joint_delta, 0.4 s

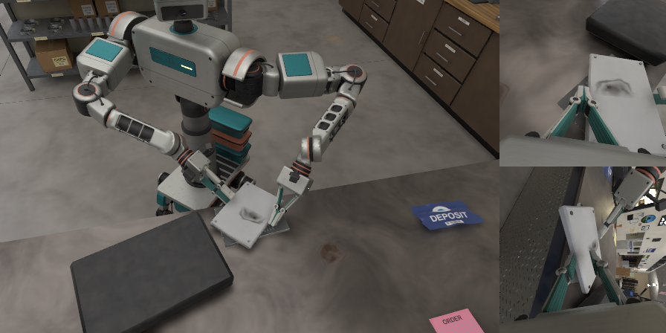R joints 82 -15 -104 85 -143 23 -50, 367 397 47, 5 89 -45, 2 45 89, 34. L joints 88 128 -103 132 -107 39 -14, 363 577 36, 70 -8 -71, -12 -99 -1, 0. Torso joints 339. Camera 934 797 947, -59 -33 -73, -51 86 3

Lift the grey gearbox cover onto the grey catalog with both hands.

R567521506564531536517521 L506493481474540488452501 T496
